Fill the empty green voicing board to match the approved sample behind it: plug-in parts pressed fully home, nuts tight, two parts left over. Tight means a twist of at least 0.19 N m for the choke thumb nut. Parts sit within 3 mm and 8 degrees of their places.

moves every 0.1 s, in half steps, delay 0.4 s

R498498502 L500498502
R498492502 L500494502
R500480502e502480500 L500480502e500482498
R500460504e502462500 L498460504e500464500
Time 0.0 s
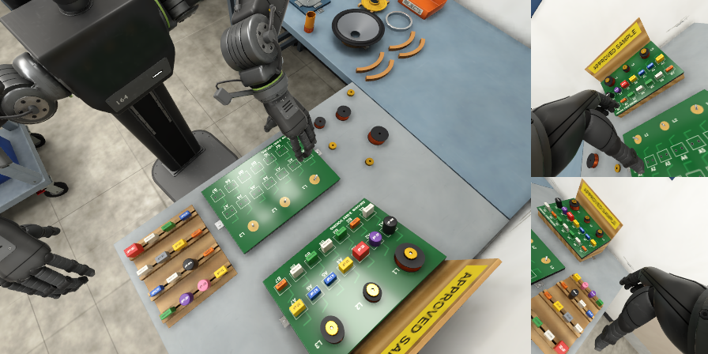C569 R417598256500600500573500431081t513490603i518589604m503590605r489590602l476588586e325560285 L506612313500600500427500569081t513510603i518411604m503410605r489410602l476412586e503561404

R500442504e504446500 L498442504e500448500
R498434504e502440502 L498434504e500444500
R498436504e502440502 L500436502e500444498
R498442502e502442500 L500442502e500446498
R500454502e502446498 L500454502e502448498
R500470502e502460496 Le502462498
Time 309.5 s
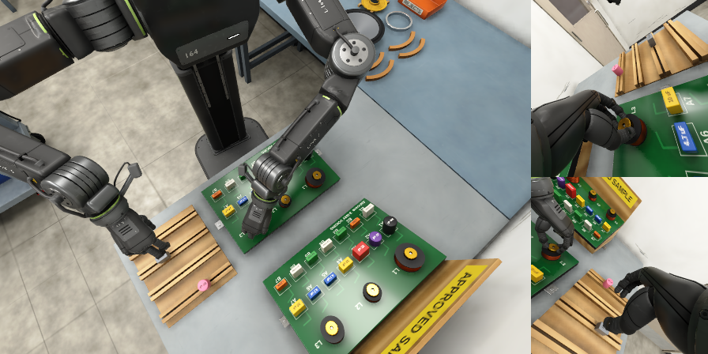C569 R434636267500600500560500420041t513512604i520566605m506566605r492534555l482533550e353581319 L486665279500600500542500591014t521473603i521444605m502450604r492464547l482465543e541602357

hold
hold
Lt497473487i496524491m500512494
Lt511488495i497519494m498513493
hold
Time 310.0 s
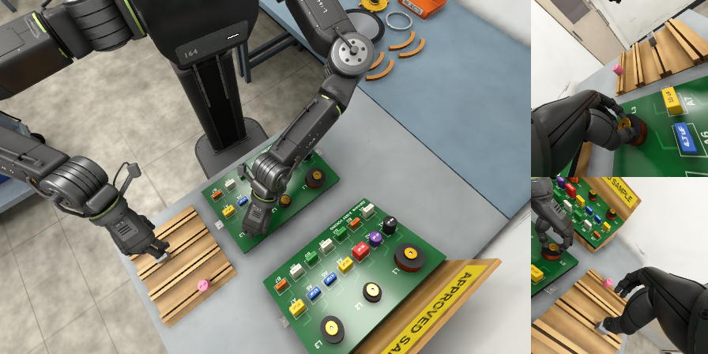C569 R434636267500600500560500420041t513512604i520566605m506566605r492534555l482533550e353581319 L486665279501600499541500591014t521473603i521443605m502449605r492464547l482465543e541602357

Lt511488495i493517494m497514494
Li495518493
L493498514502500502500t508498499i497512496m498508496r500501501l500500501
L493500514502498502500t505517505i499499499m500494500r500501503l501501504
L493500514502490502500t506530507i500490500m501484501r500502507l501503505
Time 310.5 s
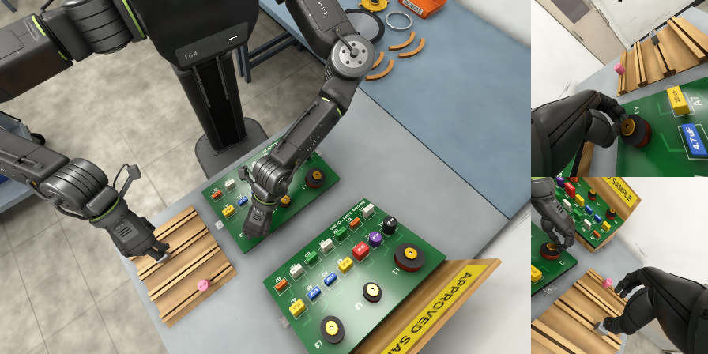C569 R434636266500600500560500420041t513512604i520566605m506566605r492534555l482533550e353581319 L487665277501600499541500591000t506455597i522448605m508452604r492464547l482465543e541601357

L493500514502484502500t507534507i500488499m500484501r500501505l501502506
Lt509539508i499488500m500488501
L498506510502490500500t509537505i499495500r500500502
Lt506518501i499499500l500500501
Lt501498500m500501499r500500502
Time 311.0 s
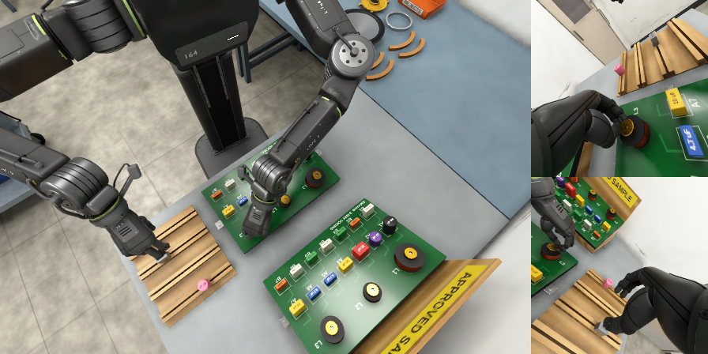C569 R434636266500600500560500420041t513512604i520566605m506566605r492534555l482533550e353581319 L486664278500600499540501592000t505457596i520445605m506446605r492466550l482466546e541601357

L502496502t498490501i500501500
L500490504t497490501
L500474504498494500500r500500501
L500456504498488500500
L506434510500484500500
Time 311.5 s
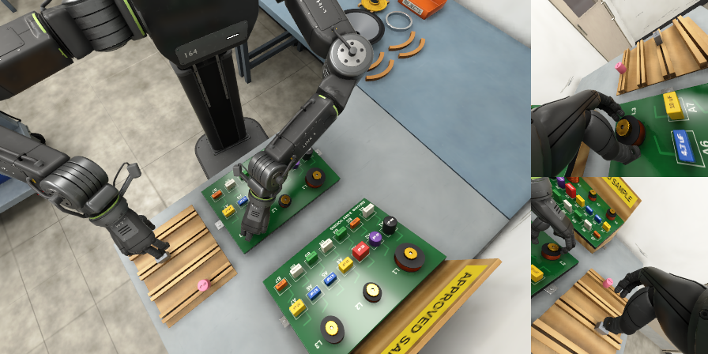C569 R434636267500600500560500420041t513512604i520566605m506566605r492534555l482533550e353581319 L485665279500600500534500594049t515496604i520435605m506435606r492466554l482467550e541602357

L515416519500482500500
L538416546500482500500e553448526
L563428573500482500500
L582448597500482500500
L593464610502482500500
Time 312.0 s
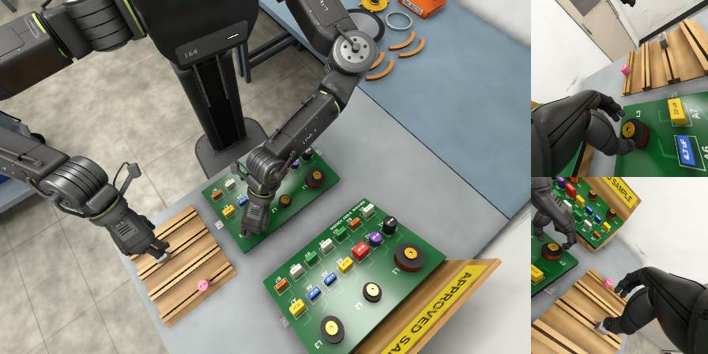C569 R434636267500600500560500420041t513512604i520566605m506566605r492534555l482533550e353581319 L486659279500600500530500595038t512486605i520435605m506436605r492466555l482468550e542600357

L597476614502482500500
L597480616502482500500e587486608
L597482616502482500500e581482617
L599484618502482500500e571482623
L599484618502482500500e564484631
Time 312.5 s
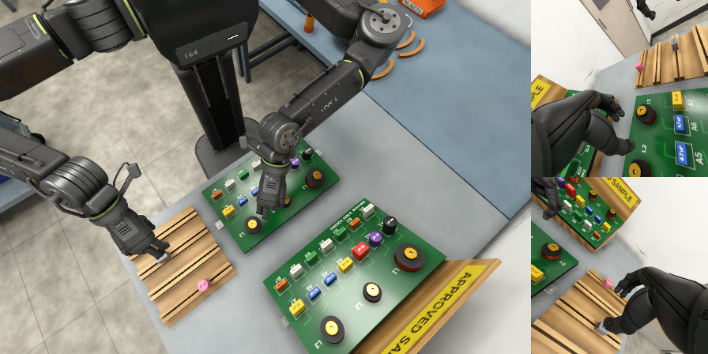C569 R434636267500600500561500420041t513512604i520566605m506566605r492534555l482533550e353581319 L495647290500600499519501598038t512486605i520435605m506436605r492466556l482468550e557592367

L599484618502482500500e556484642
L597484618502482500500
L597484618502482500500
L597484618502482500500
L597484618502482500500
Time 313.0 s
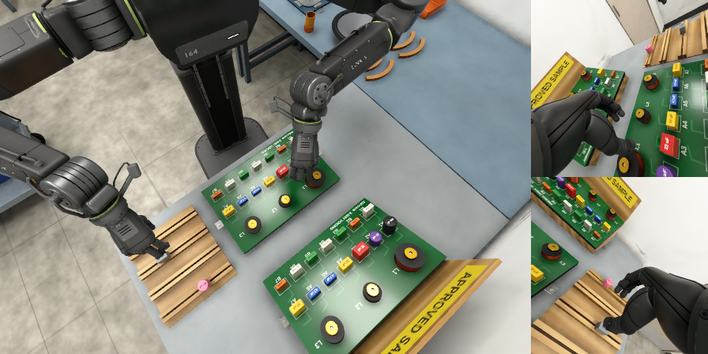C569 R434636267500600500560500420041t513512604i520566605m506566605r492534555l482533550e353581319 L516643314500600499505501600038t512486605i520435605m506436605r492466556l482468550e573589390

L597484618502482500500
L597484616502482500500
L591484608502482500500
L580486599502482500500
L568488581502482500500
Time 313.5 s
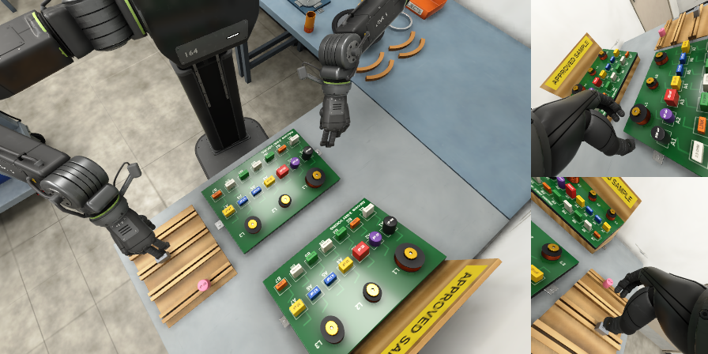C569 R434636267500600500561500420041t513512604i520566605m506566605r492534555l482533550e353580319 L536639336500600499493501600038t512486605i520435605m506436605r492466556l482468550e579587421

L553492564502482500500
L534494541
hold
hold
hold
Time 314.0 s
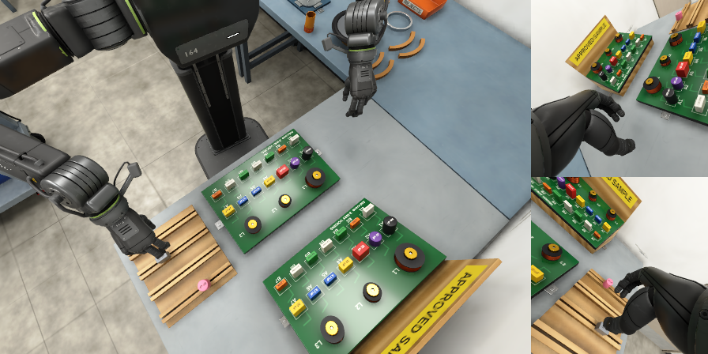C569 R434636267500600500560500420041t513512604i520566605m506566605r492534555l482533550e353580319 L552636355500600499482501598038t512486605i520435605m506436605r492466556l482468550e574585451

hold
hold
hold
L498500502
L496500502
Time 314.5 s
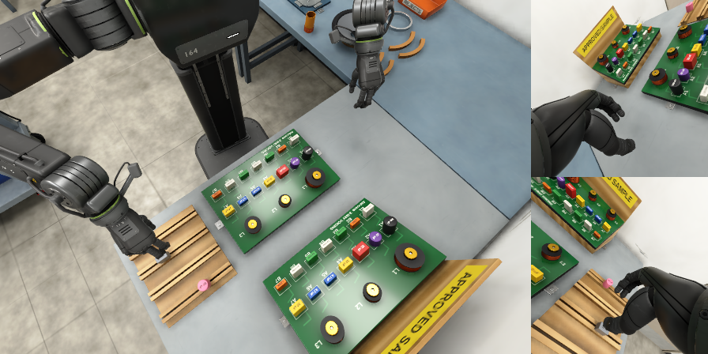C569 R434636267500600500560500420041t513512604i520566605m506566605r492534555l482533550e353580319 L557636361500600500476500597038t512486605i520435605m506436605r492466556l482468550e571584457

hold
hold
hold
hold
hold
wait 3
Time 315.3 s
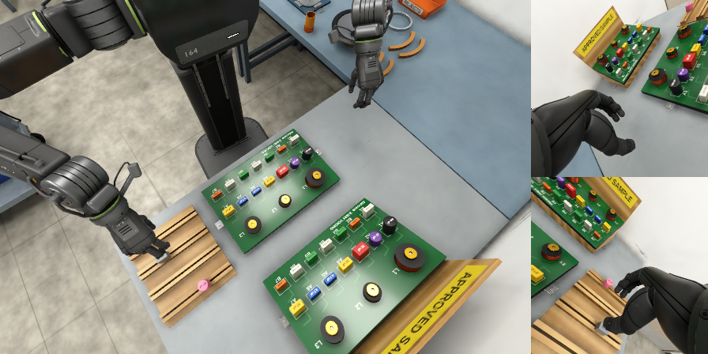C569 R434636267500600500560500420041t513512604i520566605m506566605r492534555l482533550e353580319 L557636361500600500476500597038t512486605i520435605m506436605r492466556l482468550e571584457

hold
hold
hold
hold
hold
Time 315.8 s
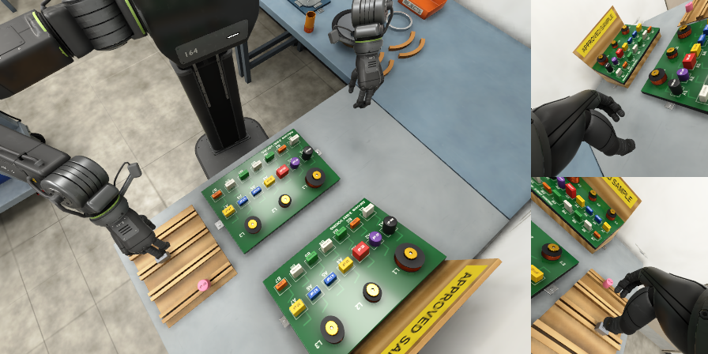C569 R434636267500600500560500420041t513512604i520566605m506566605r492534555l482533550e353580319 L557636361500600500476500597038t512486605i520435605m506436605r492466556l482468550e571584457

done
